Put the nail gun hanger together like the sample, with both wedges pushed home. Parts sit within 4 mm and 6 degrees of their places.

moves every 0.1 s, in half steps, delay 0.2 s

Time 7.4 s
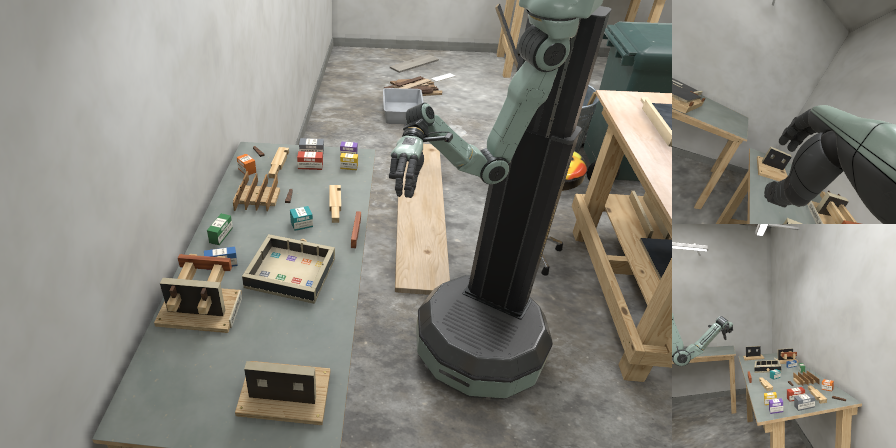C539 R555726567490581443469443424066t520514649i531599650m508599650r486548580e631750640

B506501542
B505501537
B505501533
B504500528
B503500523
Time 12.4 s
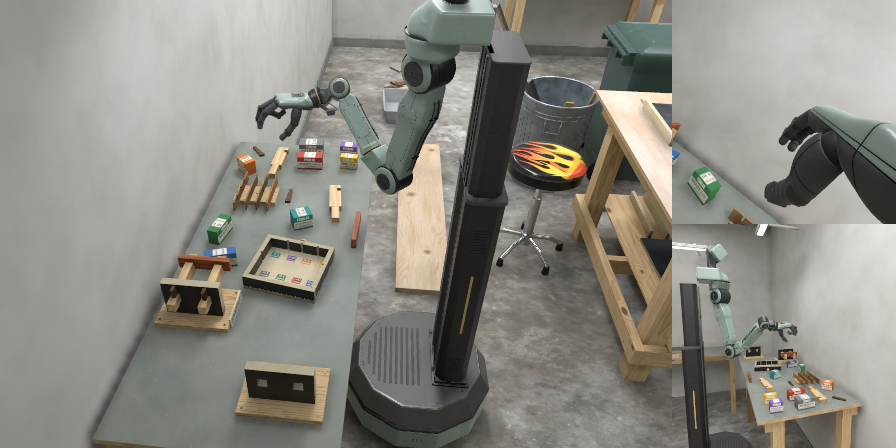C539 R447726663444581483418443495066t520514649i530599650m508599650r486548580e548750628

hold
hold
hold
hold
hold
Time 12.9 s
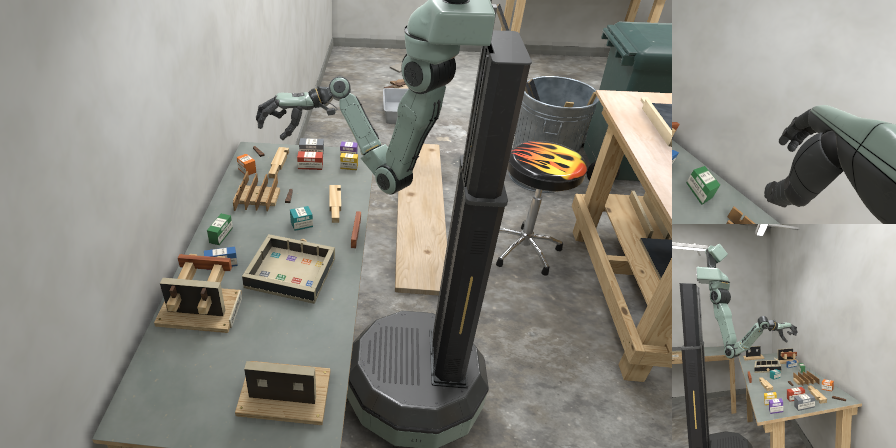C539 R447726663444581484418443495066t520514649i530599650m508599650r486548580e548750628

R518514503494500498500 B500500500
R535534508489500495500
R554552514485498494500
R568562518481498493500
R576572518481500488500
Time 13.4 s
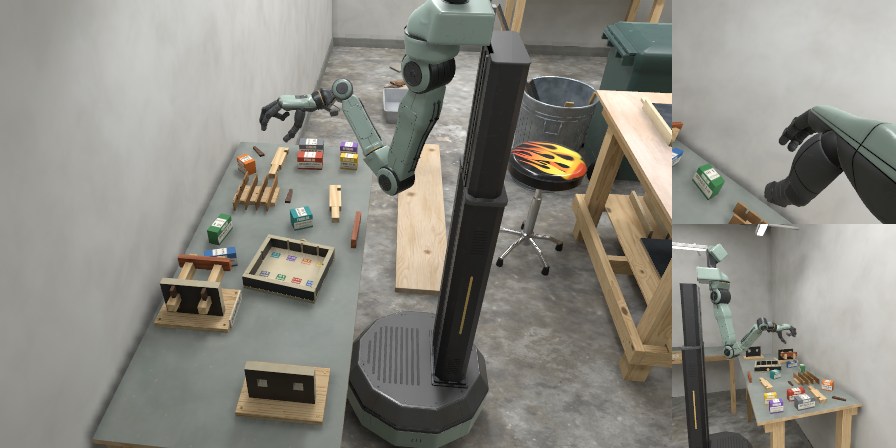C539 R454733665447582478416445499066t520514649i531599650m508599650r486548580e552751626

R579576516481500486500
R579576516482498482500
R579576516488498478500
R580576517493498473500
R579574516497498468500
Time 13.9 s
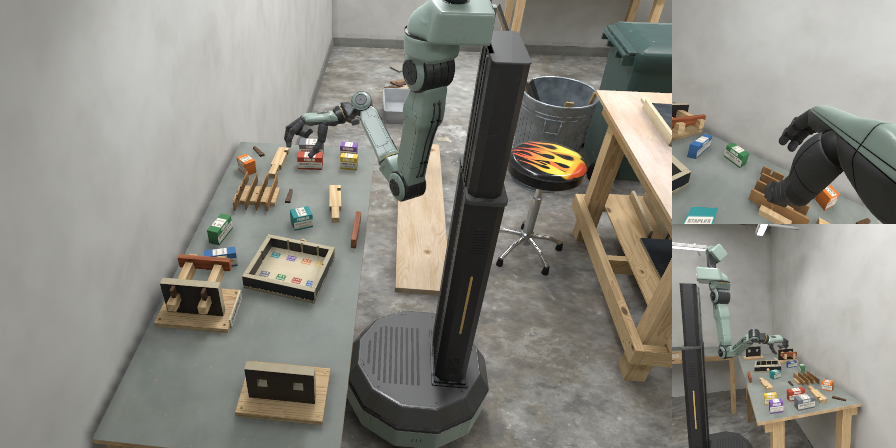C539 R474751669456583465411455506066t520514649i531599650m508599650r486548580e559753620

R577574516502496465500
R571574514504496464500
R555570512503496468500
R537562509503496474500
R517552505
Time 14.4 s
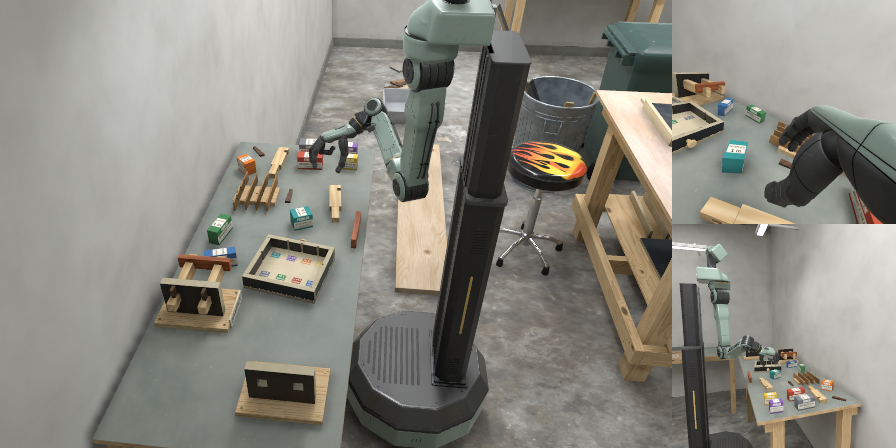C539 R496772673482591463402482505066t520514649i530599650m508599650r486548580e560753619

R506542502502500494500
R500524500
R500508500
hold
hold
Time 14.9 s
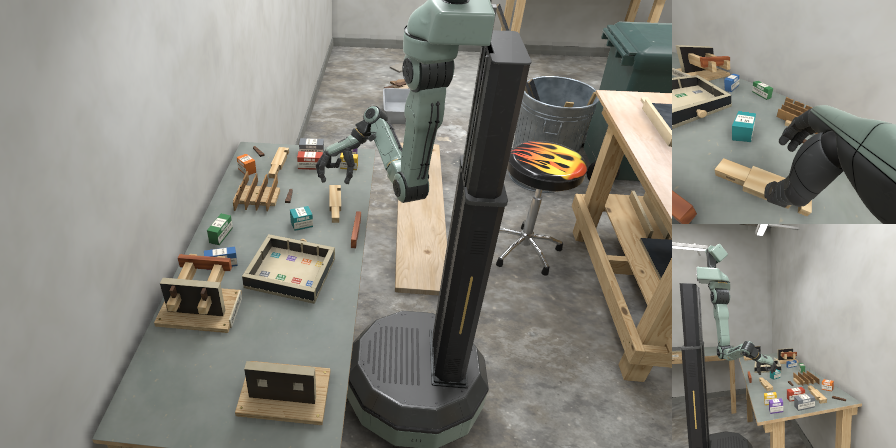C539 R499783674490593464400491504066t520514649i531599650m508599650r486548580e561753618

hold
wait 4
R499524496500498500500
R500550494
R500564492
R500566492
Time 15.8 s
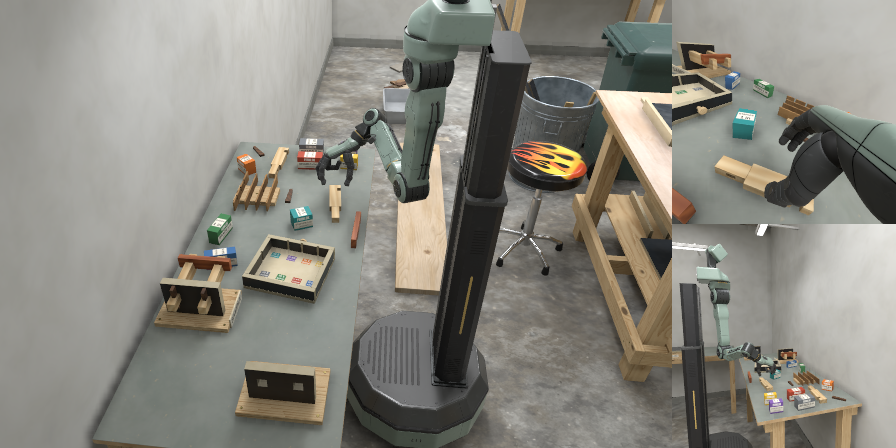C539 R499788673491593464400491503066t520514649i531599650m508599650r486548580e561753617

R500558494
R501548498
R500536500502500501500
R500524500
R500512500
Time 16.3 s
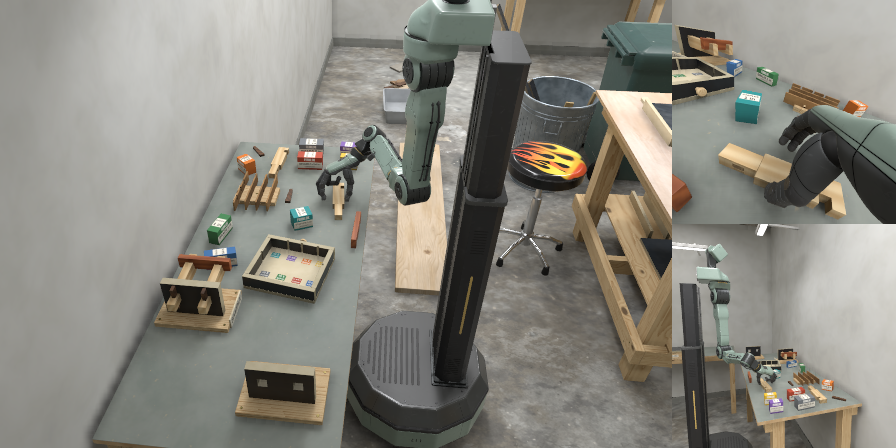C539 R499803672491593464400491502067t520513649i530599650m508599650r486548580e562753615

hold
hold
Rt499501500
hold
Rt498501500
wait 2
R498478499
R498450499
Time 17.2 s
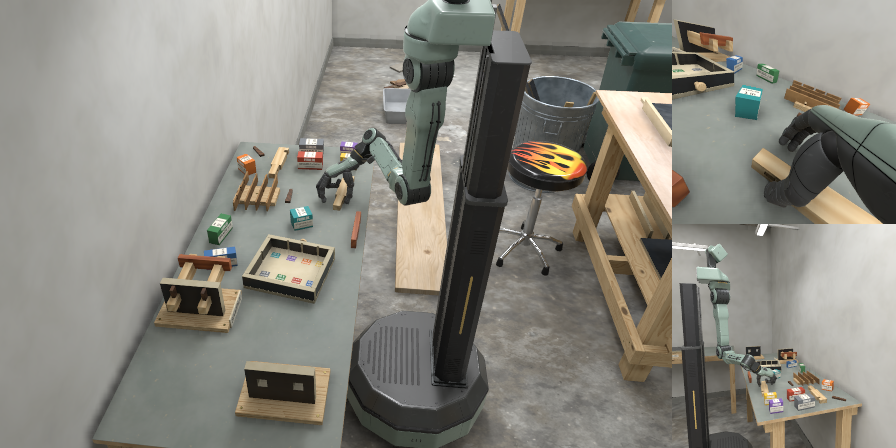C539 R500804672491593465400491502066t520513649i530599650m508599650r486548580e562753615

R500428500
R500418500t501499500
R500426500
R500444500
R500468500
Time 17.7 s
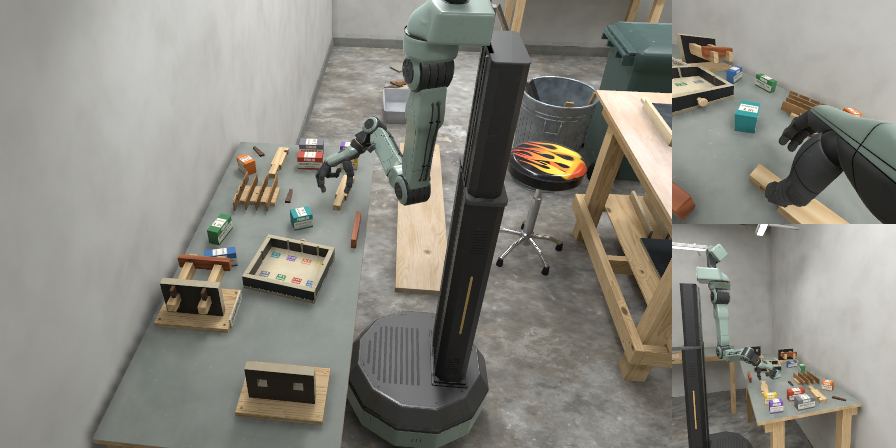C539 R499788672491593465400491502066t519514649i531599650m508599650r486548580e561753616

hold
hold
hold
R507502512489506503500
R516502530479514507500
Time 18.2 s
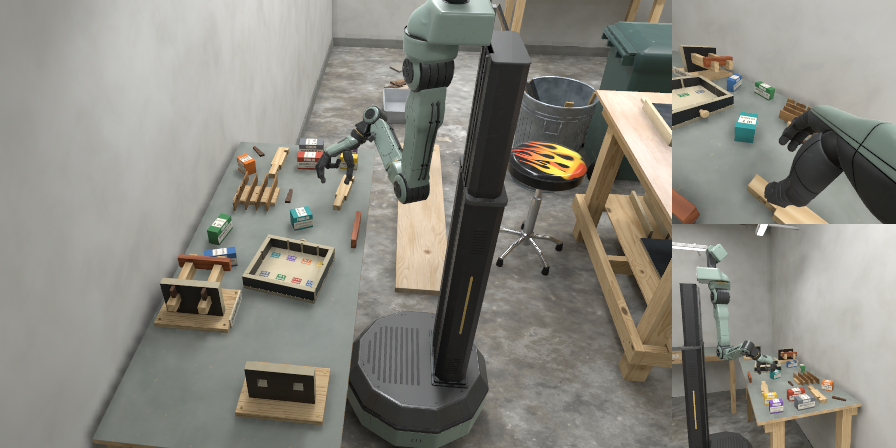C539 R499782672491593465400491502066t519513649i531599650m508599650r486548580e561753617

R528502556479524507500
R537504573489530503500
R533506566508526494500
R523512544524518488500
R511528520522510490500
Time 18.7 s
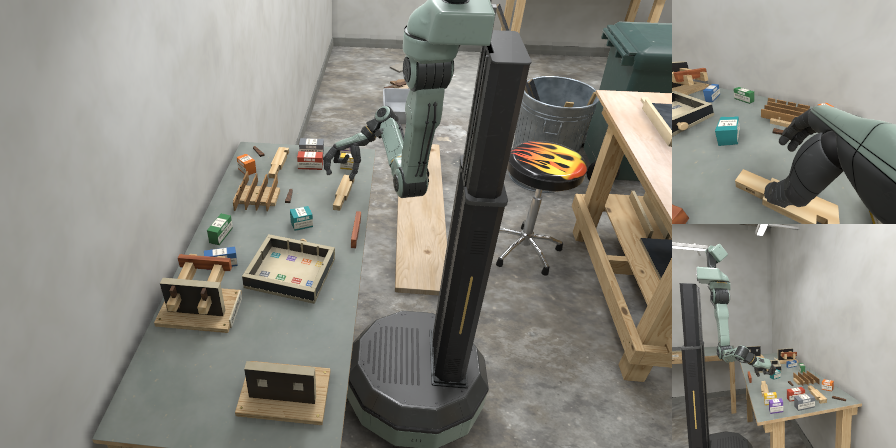C539 R507783688480590461404490525066t520513649i530599650m508599650r486548580e561752624

R503540503
R498530499
hold
hold
hold
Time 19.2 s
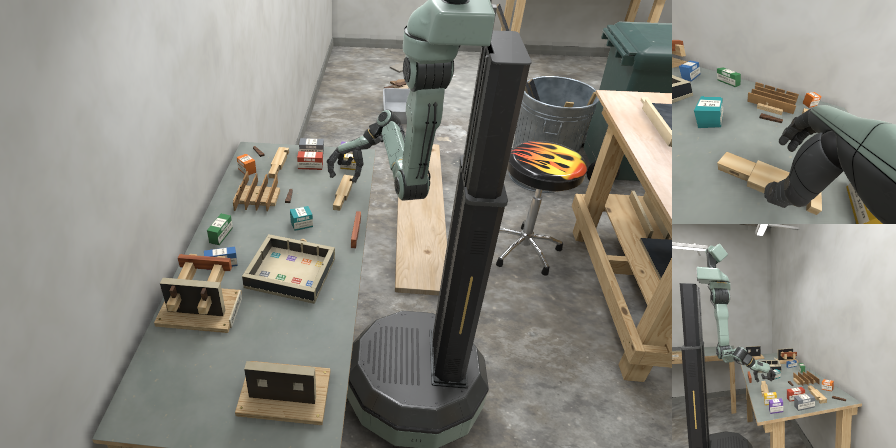C539 R507790690482593468404491527066t520513649i530599650m508599650r486548580e562753620

R501500498
hold
hold
hold
hold
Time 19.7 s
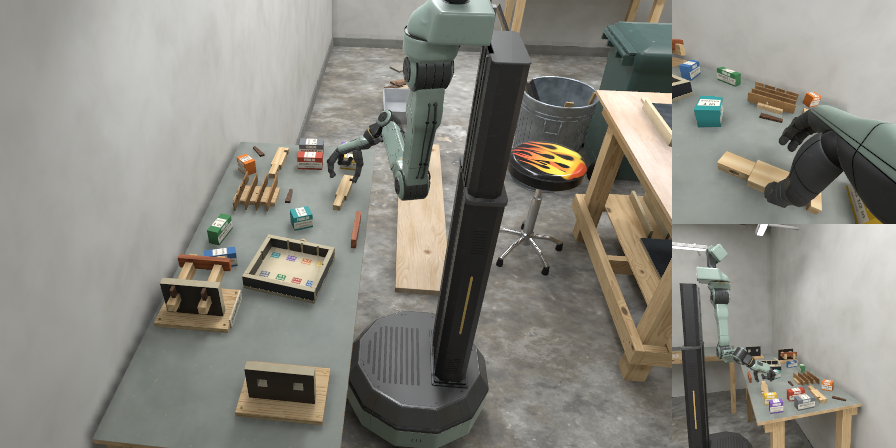C539 R508790689482593468404491527066t520513649i530599650m508599650r486548580e562753620

hold
hold
R499526502
R501550502
R502556501
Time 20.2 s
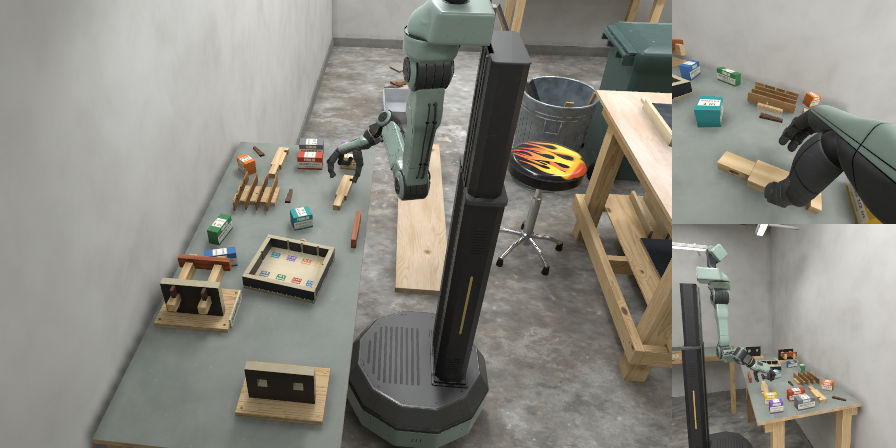C539 R508792690482593468404491527066t520513649i530599650m508599650r486548580e562753620

R500550500
R500538500
R500526500
R500514500
hold
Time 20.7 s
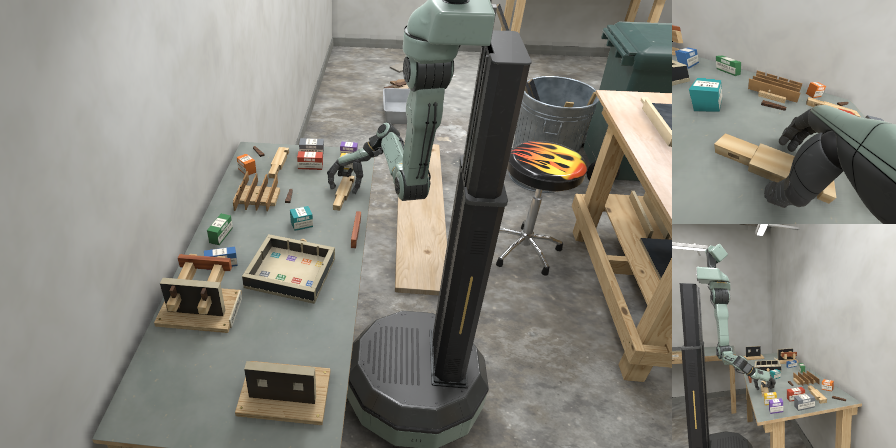C539 R508804690482593467404491527066t520513649i530599650m508599650r486548580e562753620

Rt499500500
hold
Rt499502500i500498500m500498500
Rt499505500i500495500m500495500
Rm500495500
Rt499505500i500495500m500495500
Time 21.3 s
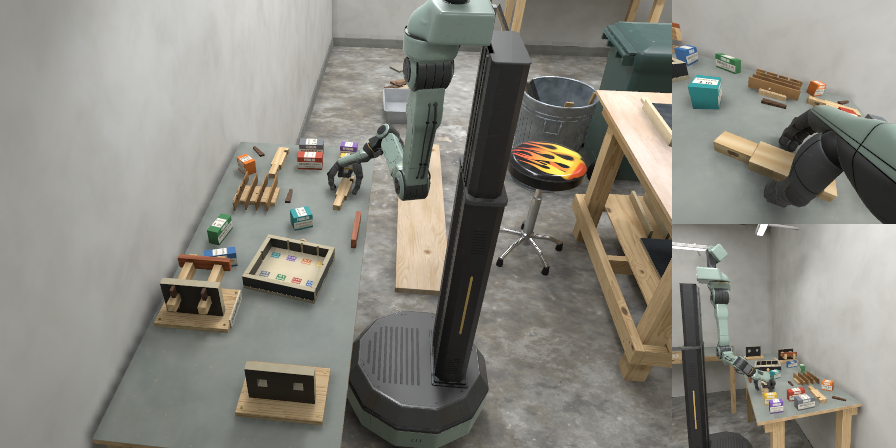C539 R508804690483593468404492527064t520514649i530597650m508596650r486548580e562753620

Rt499505500i500495500m500495500
Ri500495500m500495500
Rt499505500i500494500m500495500
Rt499505500i500494500m500495500
Rt499505500i500494500m500495500
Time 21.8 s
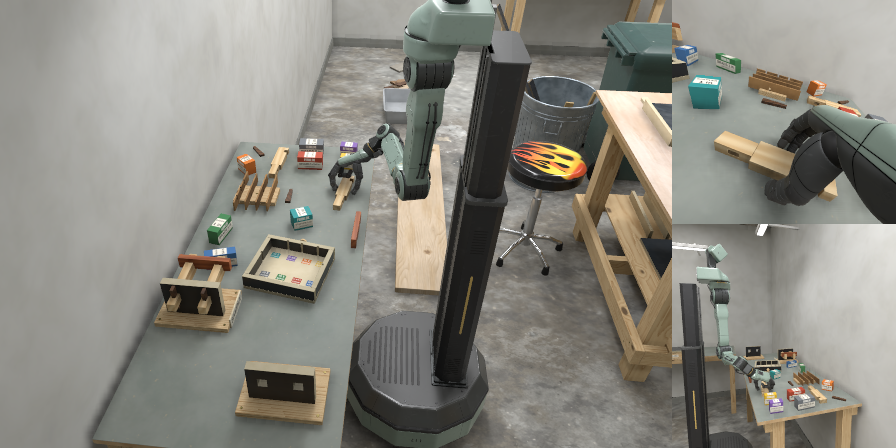C539 R508804690483593468404492527052t521517649i530588650m508588650r486548580e562753620

Rt499505500i500494500m500495500
Rt499506500i500494500m500495500
Rt499506500i500494500m500495500
Rt499502500i500499500m500495500
Rt499506499i500497499m500498499
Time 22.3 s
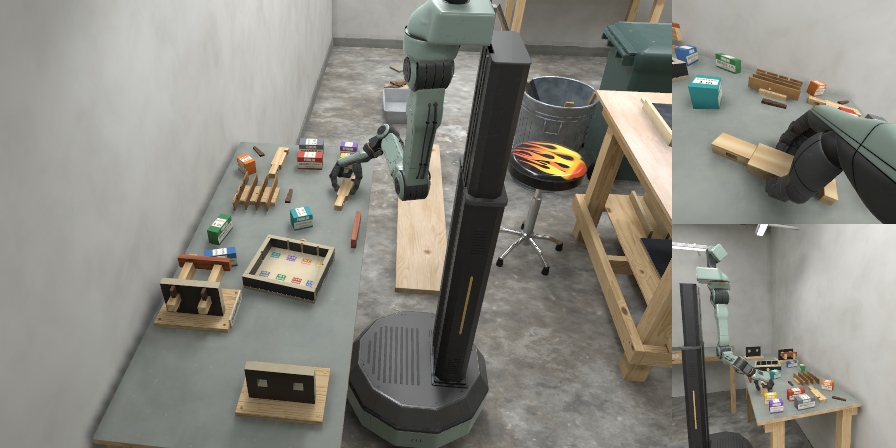C539 R508804690483593468404492527042t521520649i531580651m508581650r486548580e562753620

Rt499514498i499494498m500496498r500500497
Rt500521496i499490497m500493497r500500496
Rt500522496m500492497
Rt500523496i499489497m500491497r500500497
Rt500522496r500500497
Rr500500497
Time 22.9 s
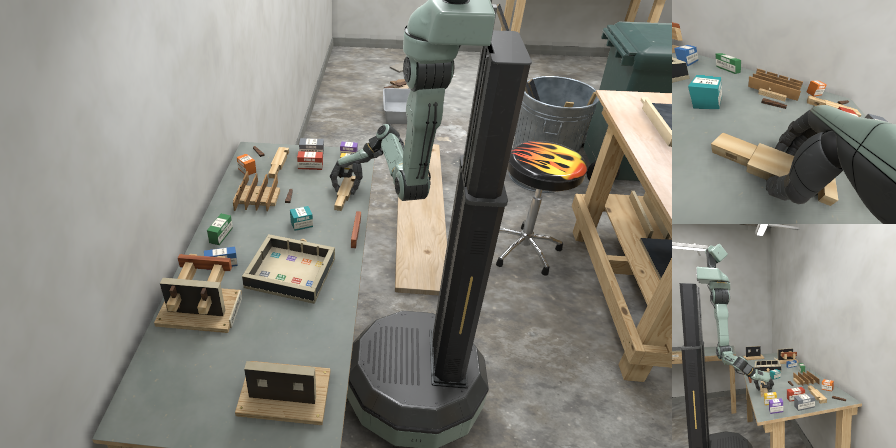C539 R508804690482593468404491527039t521522649i531579650m508580650r486549575e562753620

Rr500501497
R501500498r500501497
R500484500
R498464499t501522496r500501497
R500444500t502516497i499492498m499494498
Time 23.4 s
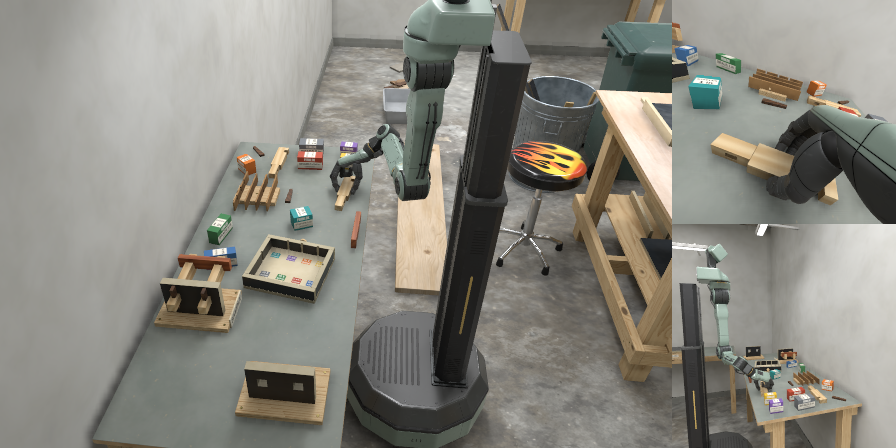C539 R508803690482593468404491527039t520522649i531579650m508580650r486550571e562753620

R501432498t502517497m499493498r500501498
R496422499493498502500t502519497i499491498r500502499
R491422495486496504500t502521496i498490497m500491497
R482450484483494501500t502522496i498489497
R474482476482494497500
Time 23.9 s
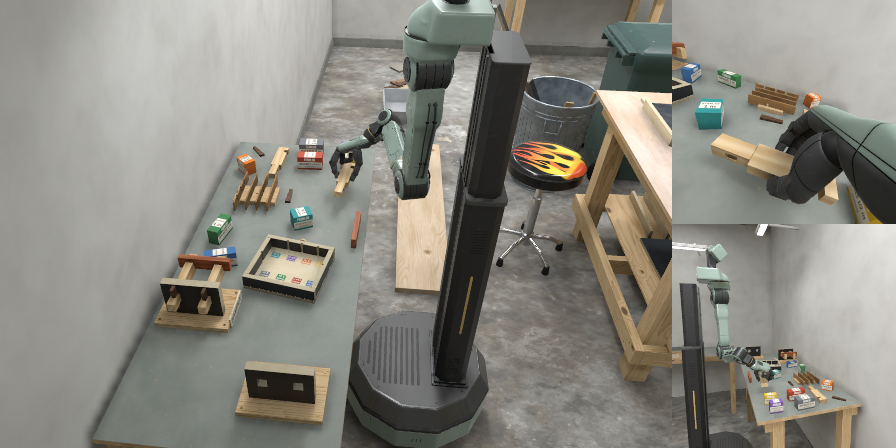C539 R507785689481591464404491527039t520522649i531579650m508580650r486552568e561752623

R478500477496494491500
R484506483512496489500
R493504490510498493500
hold
hold
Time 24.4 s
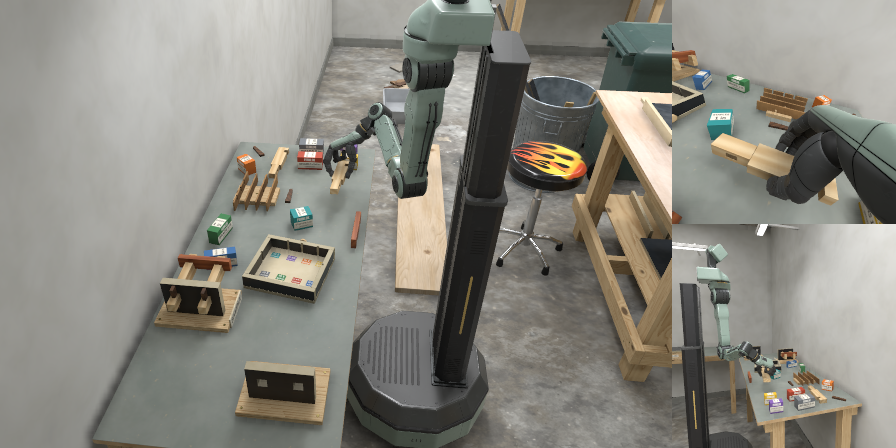C539 R502783684489592462403498523039t520522649i530579650m508580650r486552568e560752622

hold
hold
B506500500
B517500499
B529500499
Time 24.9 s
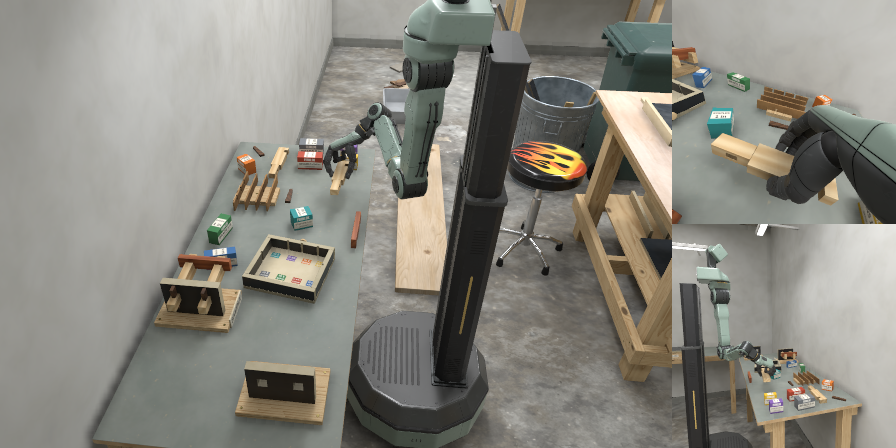C539 R501783684489592462403498523039t520522649i530579650m508580650r486552568e559753622

B539500499
B547500498
B552500497
B555500497
B554500497
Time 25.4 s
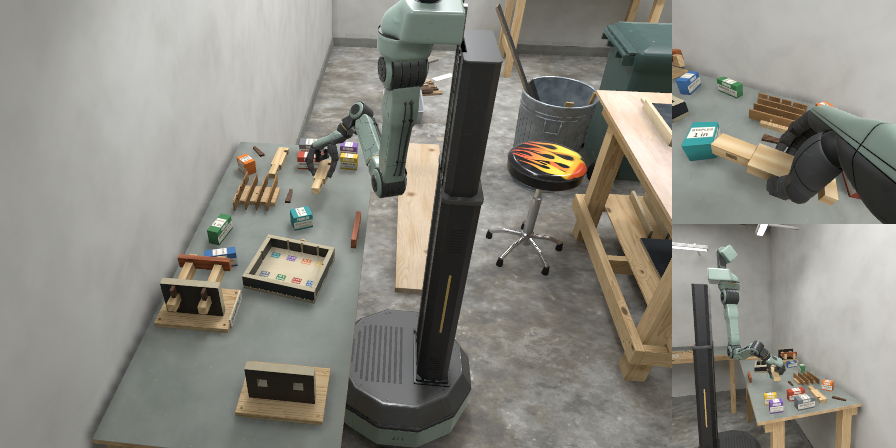C539 R480783687489592462403498523039t520522649i530579650m508580650r486552568e537753625

B551500497
B545500498
Rt503522496 B538500498
B527500499
B516500499
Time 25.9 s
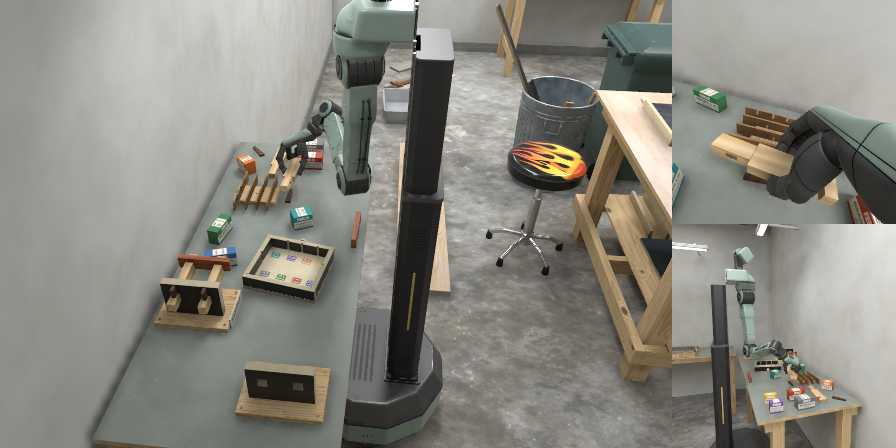C539 R454784691489592462403498524039t520522649i530579650m508580650r486552568e511752628

hold
hold
hold
hold
hold
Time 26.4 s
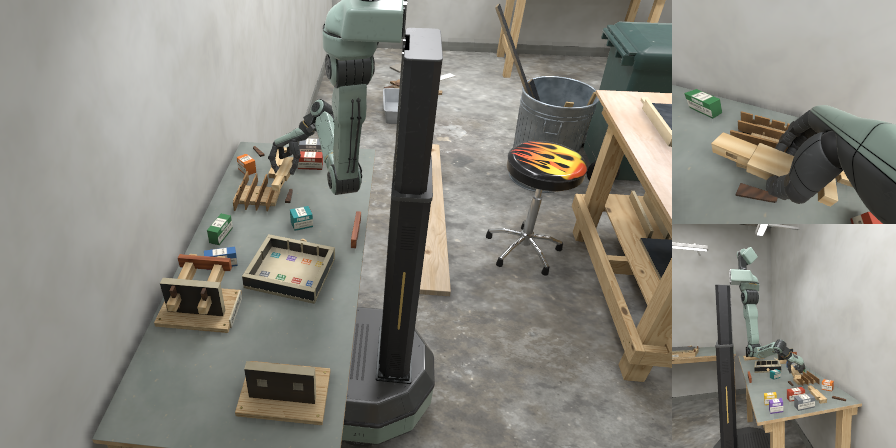C539 R451783691489592462403498524039t521522649i530579650m508580650r486552568e507752628

R491496474497498495500
R486492446494496492500
R480490417491496487500
R474488397489496482500
R468488387487494480500
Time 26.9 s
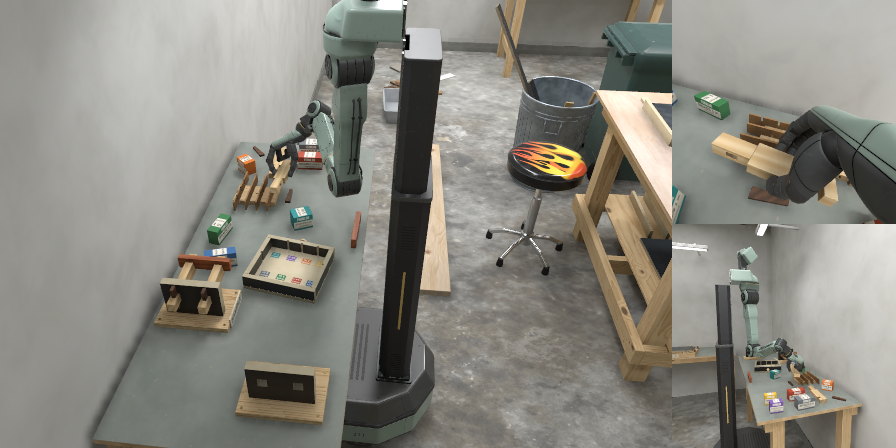C539 R448782680495591459403505522039t521522649i530579650m508580650r486552568e508753623

R469490385487494482500
R471492383487494482500
R473494386489492482500
R475494386489492482500
R476494389487494482500
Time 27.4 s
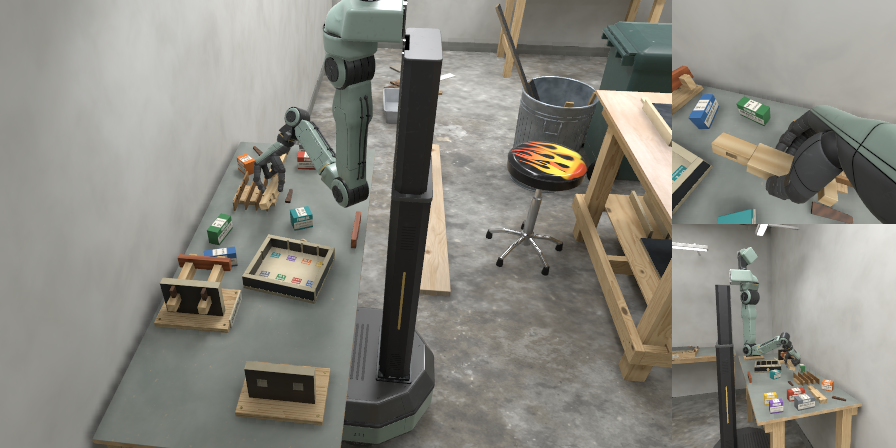C539 R441779648515585450404526515039t521522649i530579650m508580650r486552568e513753613

R477494391489496482500
R479496394489496482500
R482496395489496482500
R487496394491496481500
R491496393491496481500
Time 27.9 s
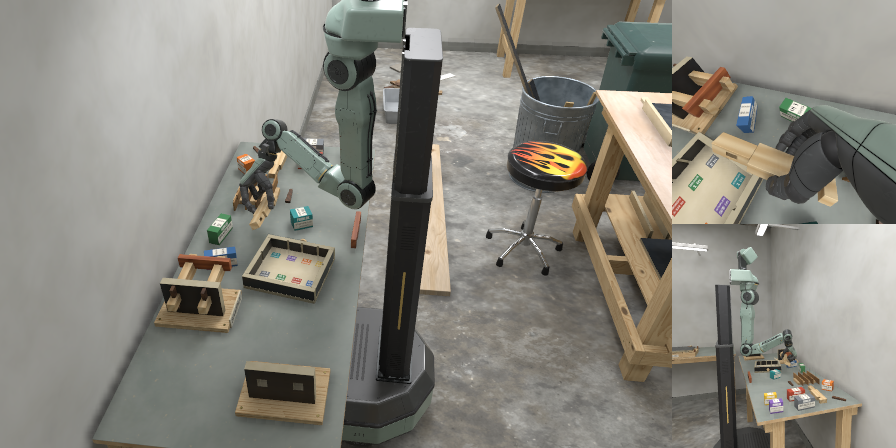C539 R437778617533576444410544507038t521522649i530579650m508580650r486552568e517753613

R498496391491498481500
R507496390493500481500
R518498387493500479500
R526500387494500477500
R534502389495500476500
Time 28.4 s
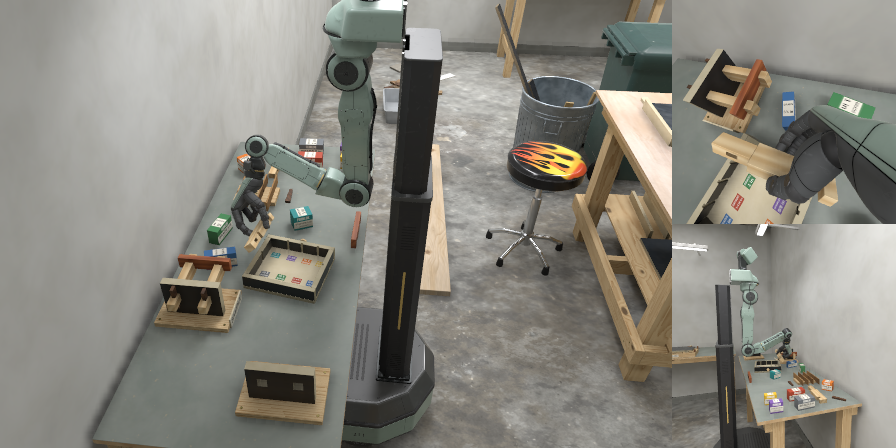C539 R440777584550564441422563502038t521522649i530579650m508580650r486552568e517753616

R538502390497502474500
R542502389498502472500
R547502389498502470500
R551500388498502470500
R553500388501502469500
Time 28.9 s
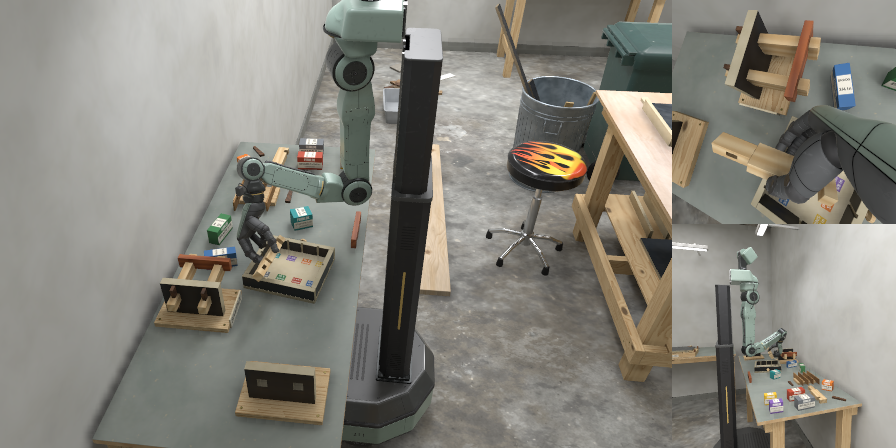C539 R451777556563550441439579502038t521522649i530579650m508580650r486552568e514753618

R555498389503502468500
R556496391506502466500
R558498392508502465500
R558500392510502465500
R558502392512504464500
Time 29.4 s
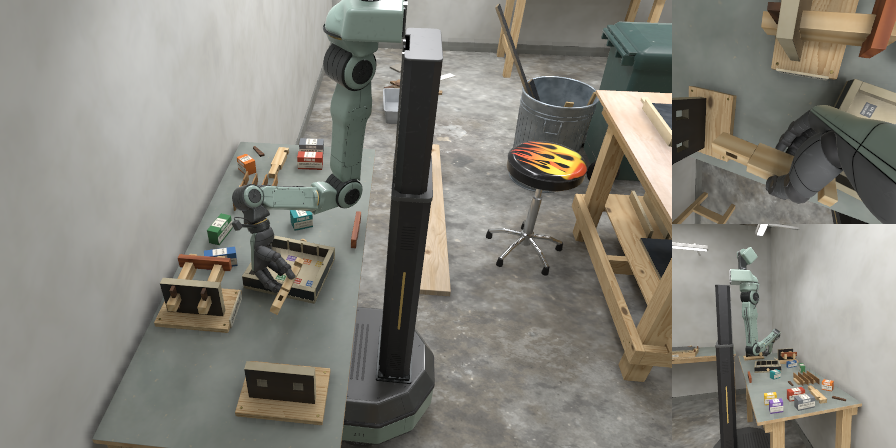C539 R468776526575532442466594507038t521522649i530579650m508580650r486552568e504753612

R558508392515506463500
R548520406514506467500
R535532423512506472500
R517536442507504483500
R502534459
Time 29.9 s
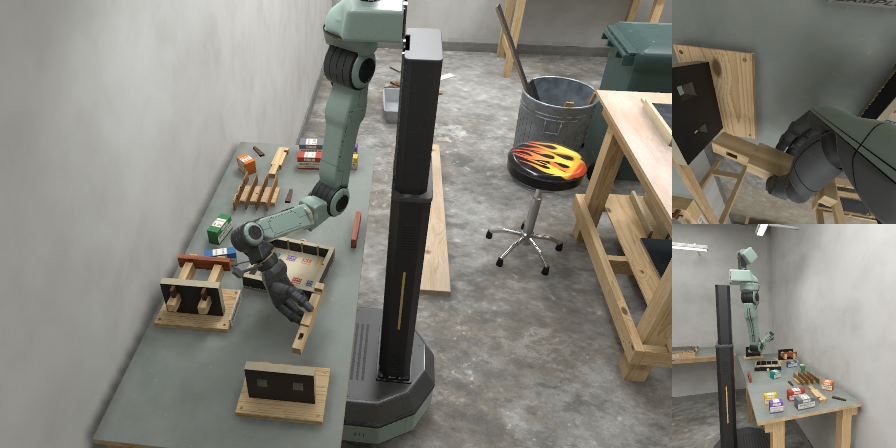C539 R483780500580515442496598521038t521522649i530580650m508580650r486552568e494750597

R497522476500502500500
R498508491
hold
hold
hold
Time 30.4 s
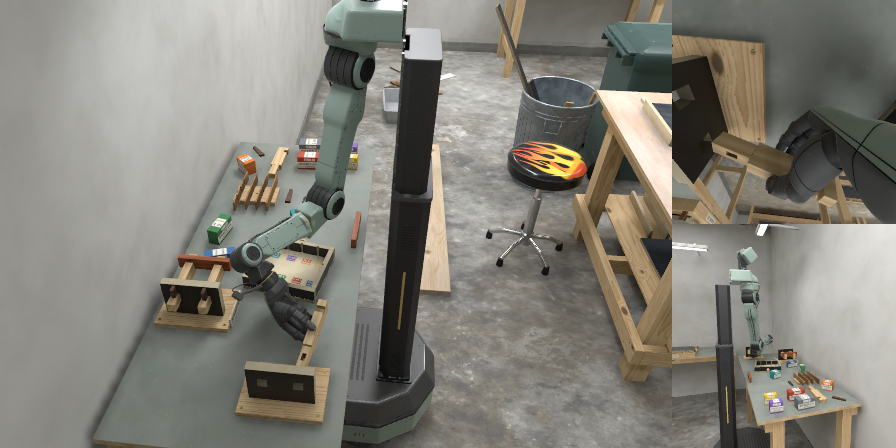C539 R483785494580514441499598522038t522522649i530580650m508580650r486552568e492749593

hold
hold
R500500500t500522496i499490498
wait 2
R501500498t501521496i499489497m499490496
R503500497497498503500
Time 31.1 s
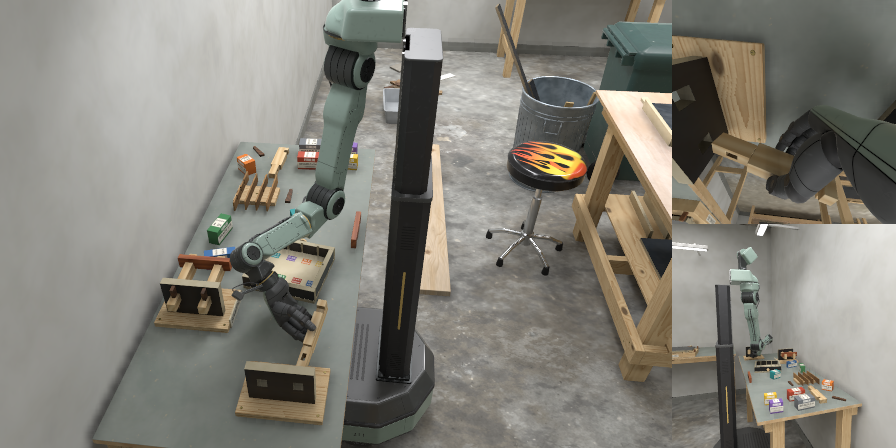C539 R483785494580514441499598522038t521522649i531580651m508580650r486552568e492749593

R502502492
R501502488498500501500
R498500485
R498500485
R499500489
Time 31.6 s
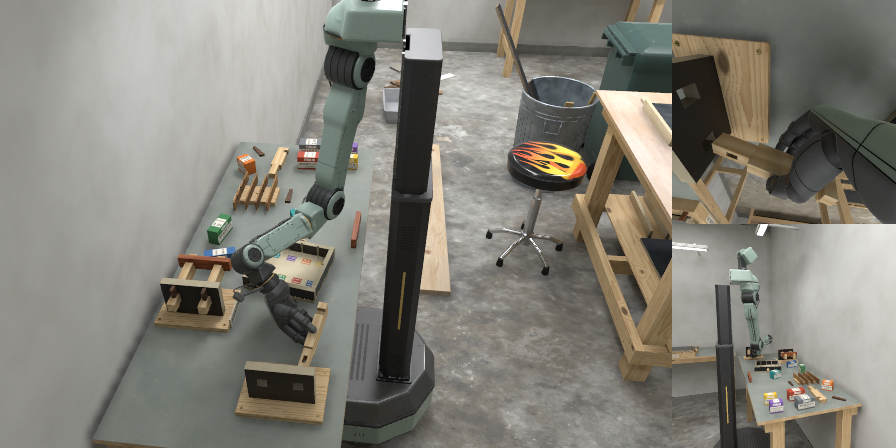C539 R484785491580514441497598520038t521522649i531580650m508580650r486552568e492748592

R500500494
R501496496
R505494497
R507494498
R506494500
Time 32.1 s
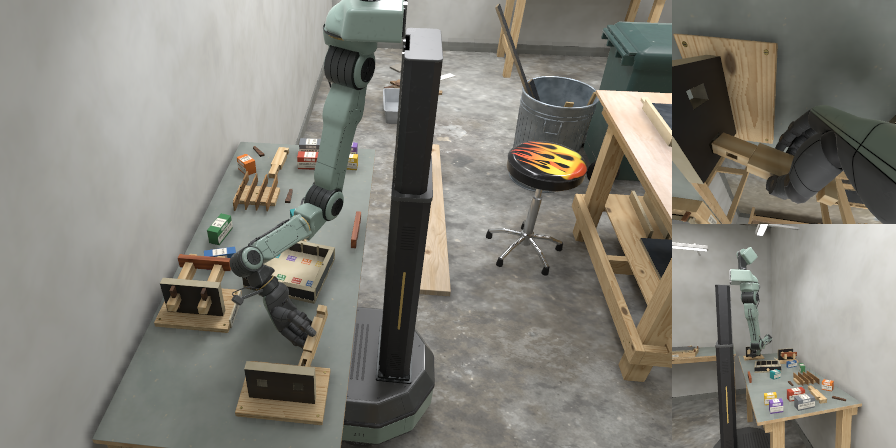C539 R484785489580514441497598520038t521522649i531580650m508580650r486552568e491748590

R498500499495494503500
R488510499489486503500
R479516494482484503500
R478520491480482505500
R480518490484484504500
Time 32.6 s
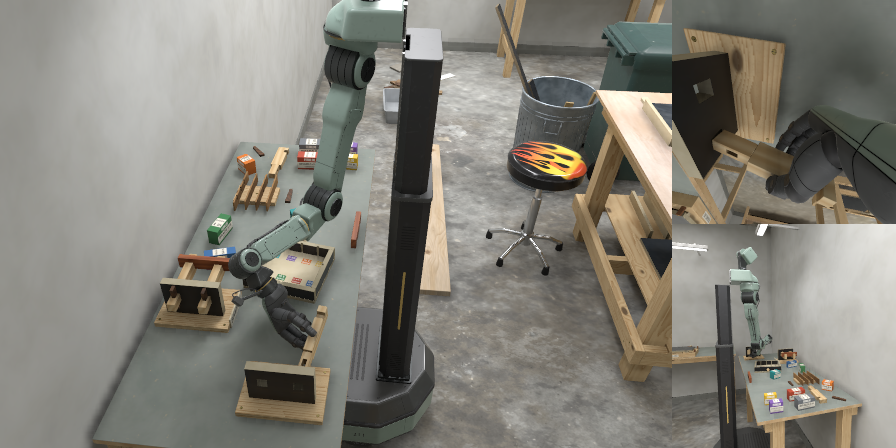C539 R482787489585511448494599510038t522522649i531580650m508580650r486552568e489747588

R483514487489488503500
R487510480493494502500
R491506472498498501500
R495502465
R497500462
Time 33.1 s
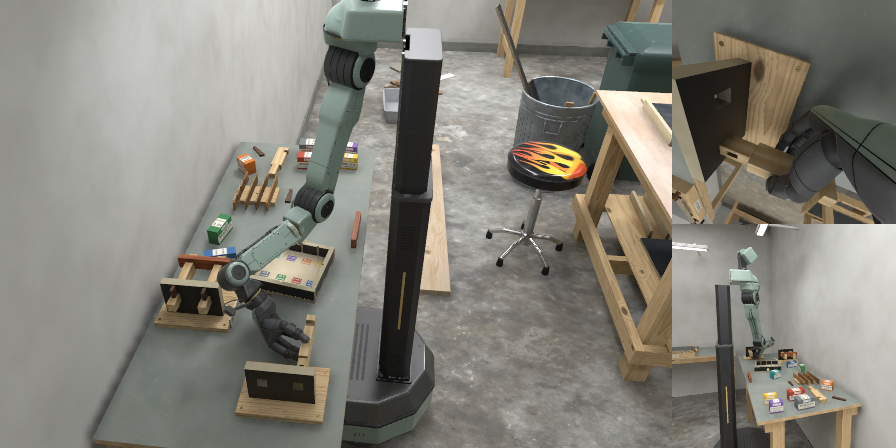C539 R478790484589508455492600502038t521522649i531580650m508580650r486552568e483743581

R495498461
R494498463
R495500467
R498502472t499521496m500491497
R499502483
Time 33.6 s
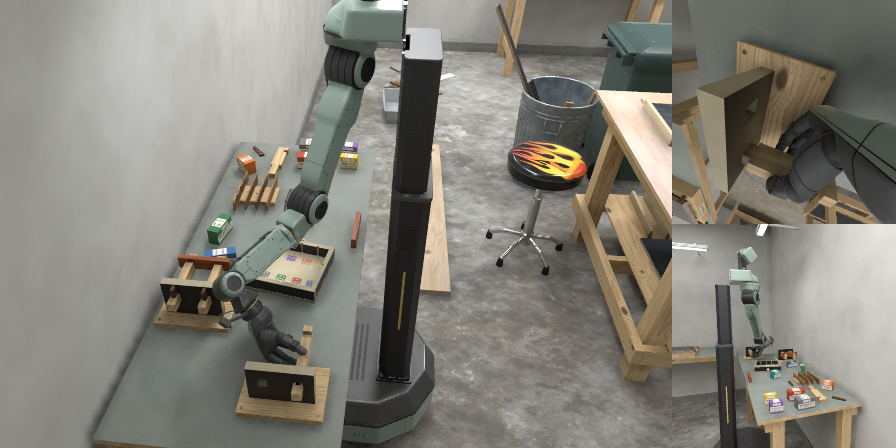C539 R477790474589509455492600503038t521522649i531580650m508579650r486552568e479738572

hold
hold
Rt498488500i500499500m500499500
Rt497481499i500499500
Rt497481499i500501500
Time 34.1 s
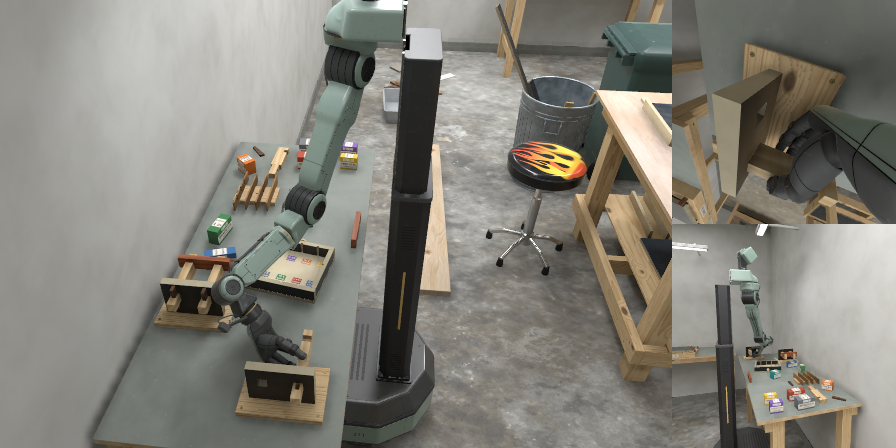C539 R477790472589509455491600503040t520520649i531580650m507579650r486552568e478737571

Rt498485499i500501500m500501500
Rt498489499i500499500
Rt499494500i500499500
Rt500498500
hold
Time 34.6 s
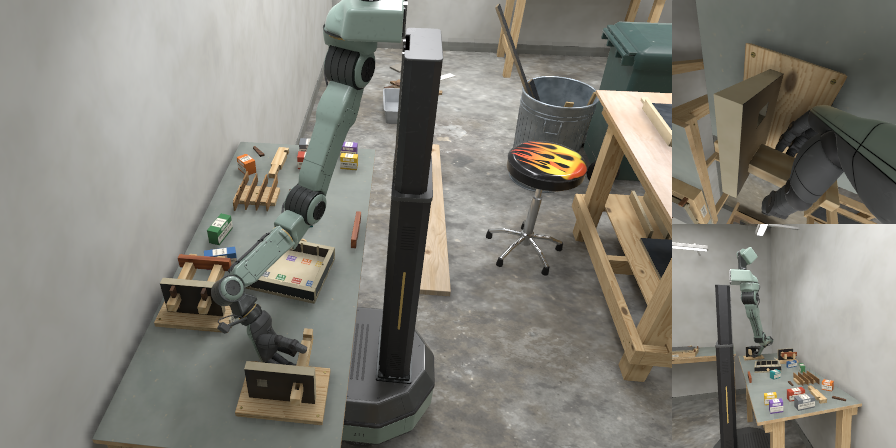C539 R477790472589509454491600503064t516496648i531580650m507579650r486552568e478737571

Rt500501500
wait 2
R494500498502500507500
R488500499508500515500
R485496500510500517500
R484492499511502520500
R479484500510502522500
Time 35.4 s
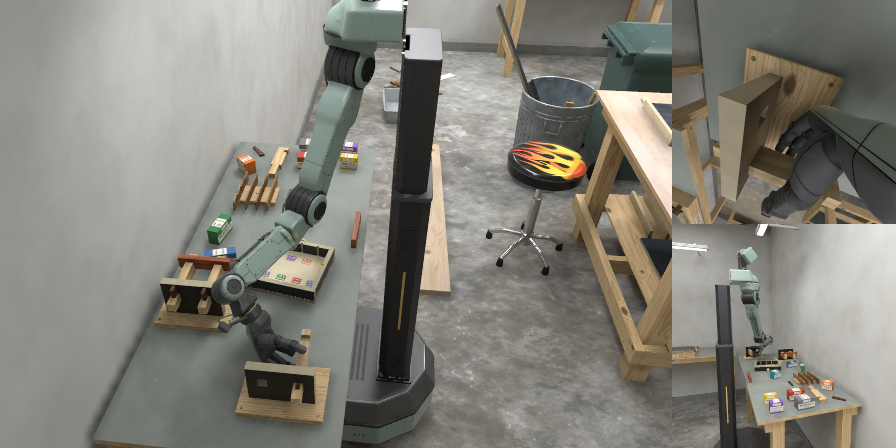C539 R475790472588518455484598507064t516497648i531580650m507580650r486552568e479737570

R479468500510500522500
R484444499508500515500t500501500
R490424499506500508500
R496426501t500501500
R500440500500498500500t500501500
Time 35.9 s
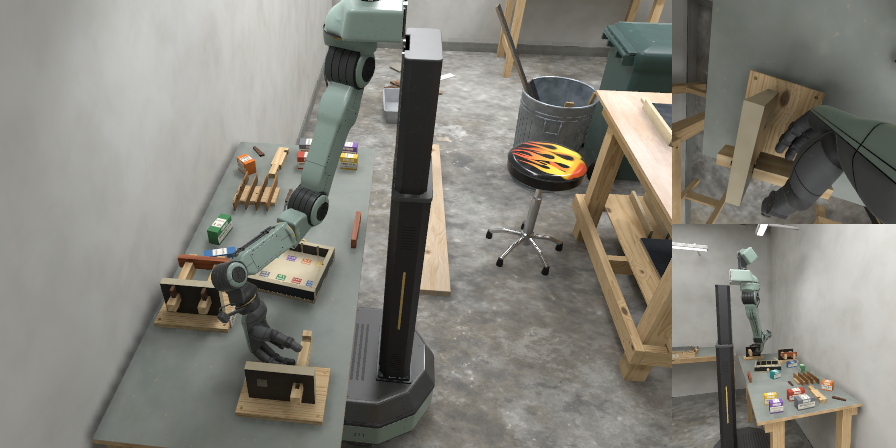C539 R470782472582536456467593515063t516497648i531580650m507579650r486552568e480736569

R500468500
R500490500
hold
hold
R480496513494498505500t503517501i500517500m501517500r500497509
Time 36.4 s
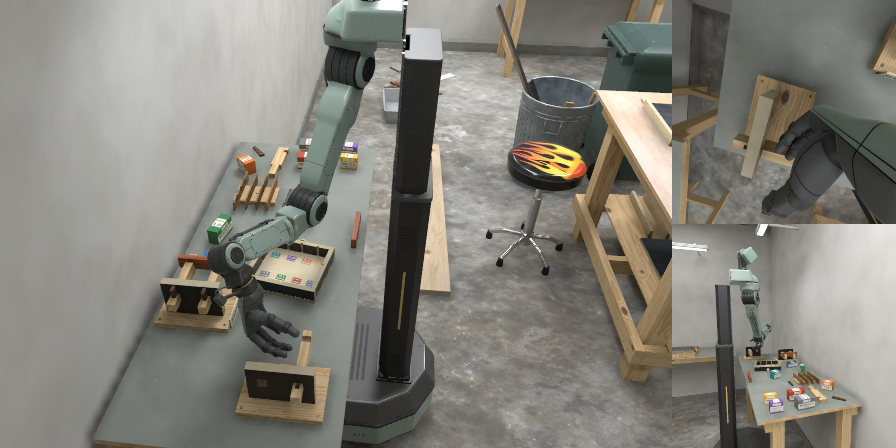C539 R469771472582537457466593516062t516499648i531580650m507579650r486552568e480735568

R454490530488498507500t503515501i500518500m501519500
R428484546483498510500i500515499r500499508
R413480556477498514500r500499505
R406478565477498516500
R407476571477500516500
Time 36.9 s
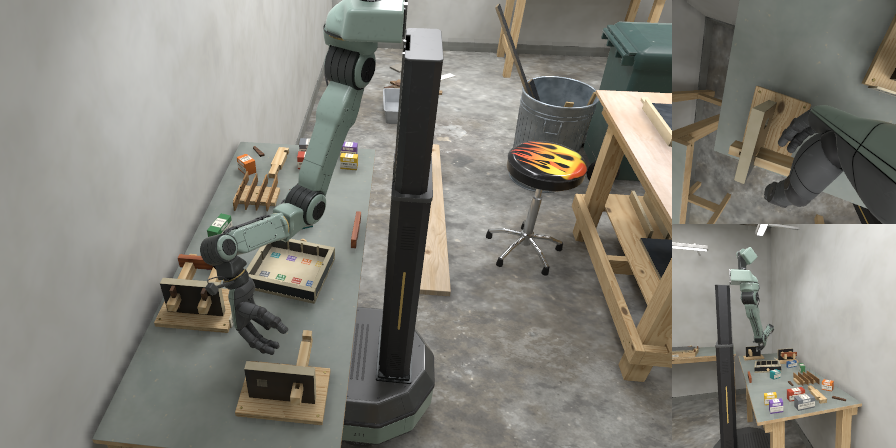C539 R457769479580538454460591506065t519513649i531597650m508598650r486550577e477738575

R407476575476500518500
R413476579478500519500
R417474584480502517500
R422474590480504517500
R430478596483506516500
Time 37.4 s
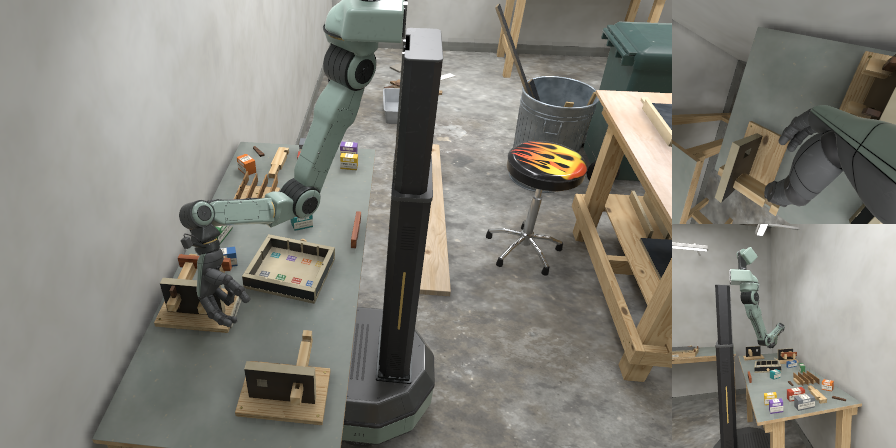C539 R432762499574540446445582486066t519514649i531599650m508598650r487548580e472742589

R437484603485506516500
R446492607485508515500
R453498613487510511500
R462506616489512509500
R468510618491512510500
